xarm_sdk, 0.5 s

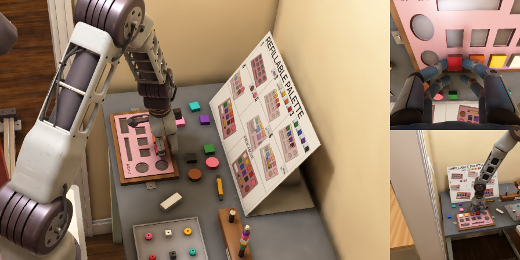R 630 371 37, 14 0 -99, -1 100 0, 25, tips 18 -20 147, 18 21 147, -18 17 146, -18 -17 146. Base. Camera 373 -773 1401, 19 65 -74, 98 -21 6
arm.set_servo_cartesian([629.7, 371.2, 36.7, 179.8, 8.3, -179.6])
arm.set_gripper_position(167)
arm.move_thumb(18.4, -20.2, 147.0)
arm.move_index(18.4, 20.6, 147.0)
arm.move_middle(-18.4, 16.6, 146.2)
arm.move_ring(-18.4, -16.7, 146.2)
base.move(0.0, 0.0, 0.0)

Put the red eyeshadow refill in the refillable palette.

arm.set_servo_cartesian([627.5, 371.2, 35.6, 179.8, 8.4, -179.6])
arm.set_gripper_position(179)
arm.move_thumb(18.4, -21.2, 146.9)
arm.move_index(18.4, 21.5, 146.9)
arm.move_middle(-18.4, 17.1, 146.4)
arm.move_ring(-18.4, -17.1, 146.4)
base.move(0.0, -0.1, 0.0)
